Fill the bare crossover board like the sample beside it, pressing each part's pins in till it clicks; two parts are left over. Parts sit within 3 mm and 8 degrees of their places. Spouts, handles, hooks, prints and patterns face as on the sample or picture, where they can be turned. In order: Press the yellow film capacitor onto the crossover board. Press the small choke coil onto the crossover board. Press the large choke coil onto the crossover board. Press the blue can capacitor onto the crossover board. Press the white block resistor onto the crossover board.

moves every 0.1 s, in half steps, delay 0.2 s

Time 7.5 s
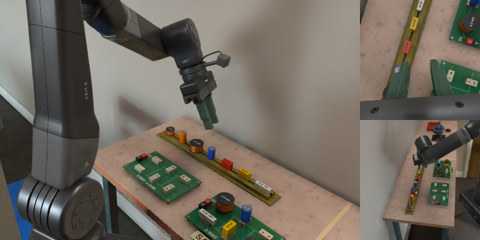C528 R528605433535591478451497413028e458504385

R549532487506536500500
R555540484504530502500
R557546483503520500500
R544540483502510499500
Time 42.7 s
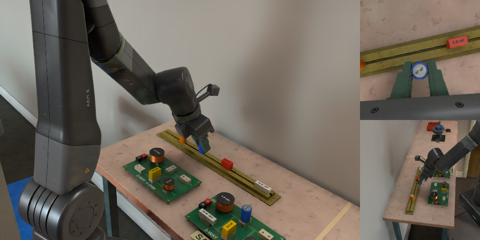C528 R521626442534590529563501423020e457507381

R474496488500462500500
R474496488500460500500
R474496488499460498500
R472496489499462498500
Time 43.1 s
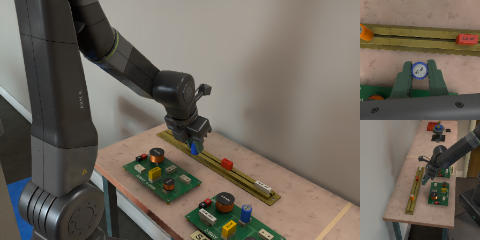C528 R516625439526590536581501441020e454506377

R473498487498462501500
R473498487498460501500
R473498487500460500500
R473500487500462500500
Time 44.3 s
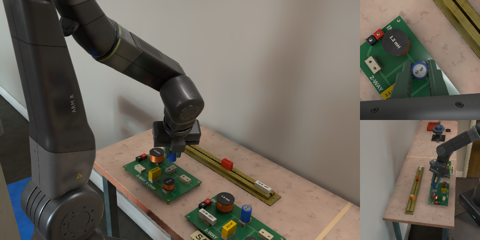C528 R500626431491590544598500519020e451505371

hold
hold
R500506500500500497500
R502514499
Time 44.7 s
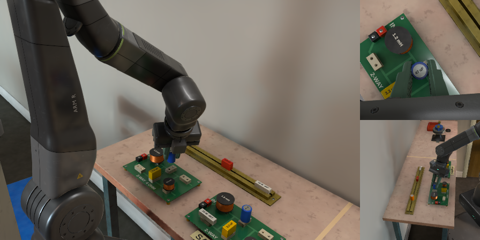C528 R500627431489590543598501522020e452506372

R499518498499500498500
R499518498499500498500
R500518500
R498516501
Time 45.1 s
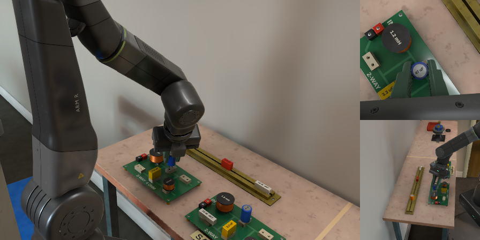C528 R500630431491590542598500522020e454506374

R498520501
R498526504
R498528504497500500500
R498526504
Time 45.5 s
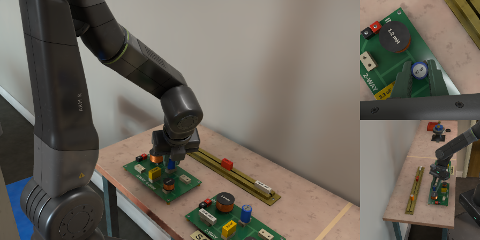C528 R500633431491590543598499522020e456506376

hold
hold
R498518504
R498510501499500498516
R498506501
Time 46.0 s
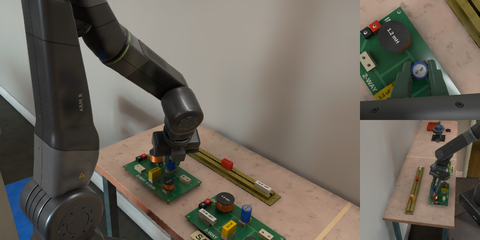C528 R500633431491590543598499522020e457506377

R500502500
hold
hold
R498498501502500499500
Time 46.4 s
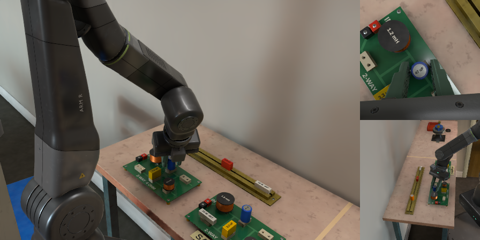C528 R500633431491590543598499522036e456506376

hold
hold
hold
R500486497
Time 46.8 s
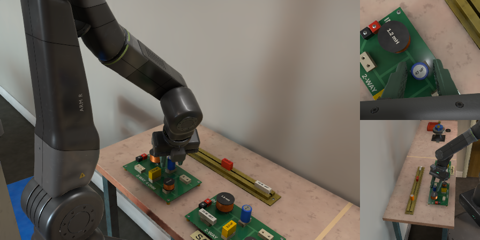C528 R500633431492590543597499522036e456506376

R503470497500500500490
R516448491500496500500
R537434484500490500500
R560438475498482501500
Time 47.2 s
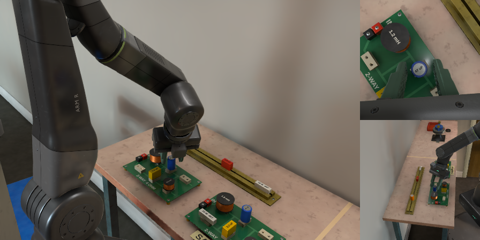C528 R502626431491590543597498523036e452506372

R578452467498476501500
R589470463500474500500
R591482461500474500500
R594492461500474500500
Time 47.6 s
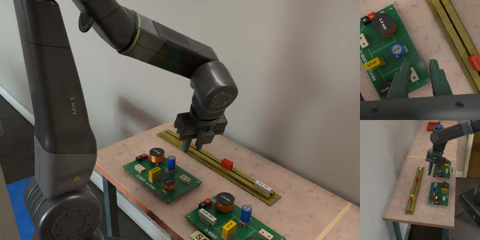C528 R515616425485590541593499537026e454506372

R594500461500474500500
R594508461497472500500
R595512463497474500500
R595520466500478500500
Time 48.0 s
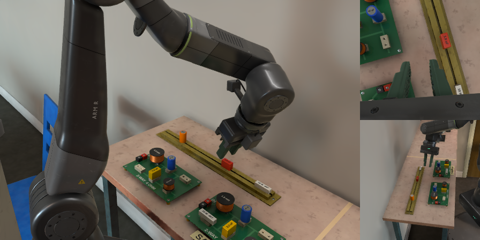C528 R539615415475590536582500557026e477510380

R589526468500484500500
R575532477499492498500
R556534489
R528526499
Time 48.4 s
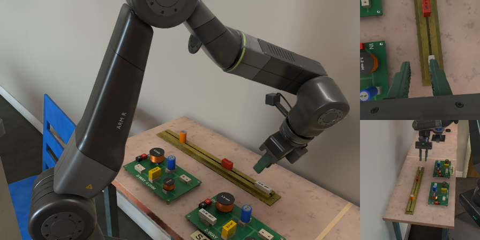C528 R559620409470590532574500567026e497518383

R505516506
hold
R497502503
hold
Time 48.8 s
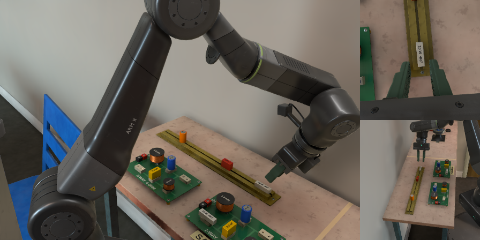C528 R562625409471590532574500567026e501520384

hold
R494506502
R491516508501498502500
R488530513
R485540516502498499500
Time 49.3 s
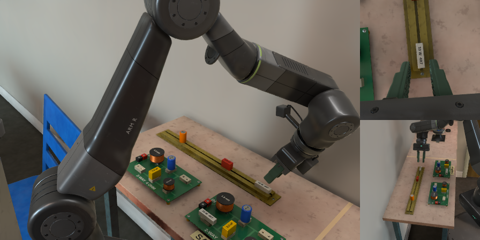C528 R562626410471590532574500567026e501520384

R483538514
R486530512500500500474
R491520508
R495510504
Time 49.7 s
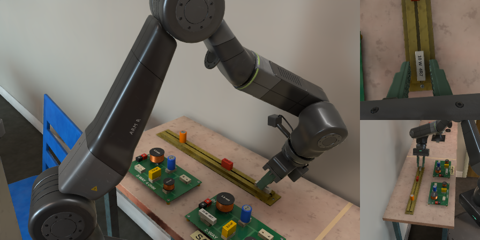C528 R558635413470590533573500568026e504523386

hold
hold
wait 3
R497488500
R493476501
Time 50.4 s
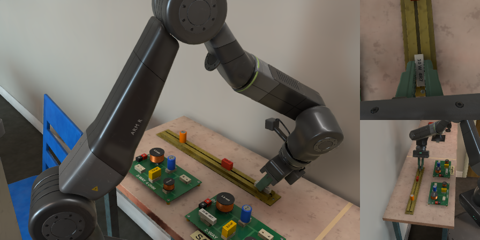C528 R558636414470590533573500568011e505523387

R471464506
R445460513
R421462518
R406468520
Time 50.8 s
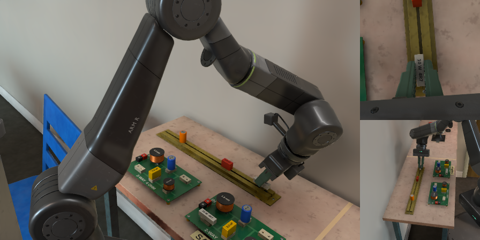C528 R554630415470590533573500568011e497518386

R399474521
R398476522
R398480522
R398482522
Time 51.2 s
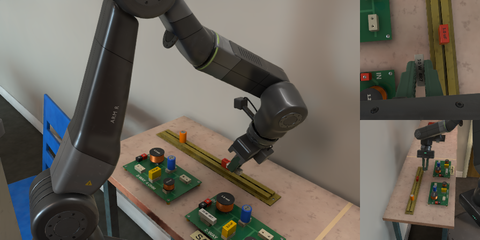C528 R536624418470590533573500568011e483512384

R399486524
R398488522
R398492522
R396496524
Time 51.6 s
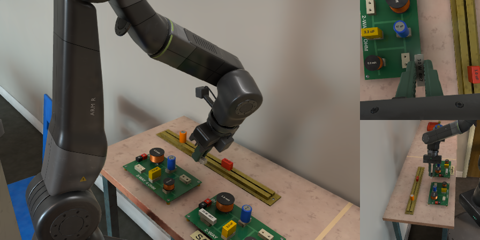C528 R511621424470590533574500568011e461506377

R397504525
R402514521
R419528517
R441536514
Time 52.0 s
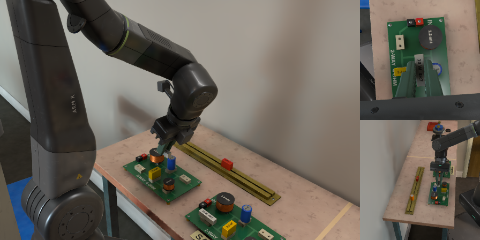C528 R489621429470590533573500568011e449505369

R468532509
R490520504
R498510501
hold
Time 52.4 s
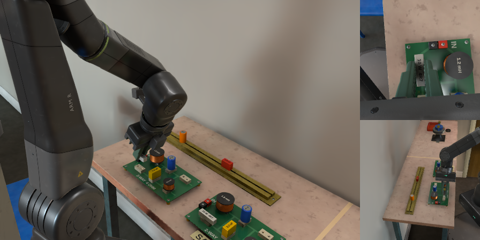C528 R478628431470590533573500568011e449505370

hold
hold
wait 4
R501506502
R501514502502500499500
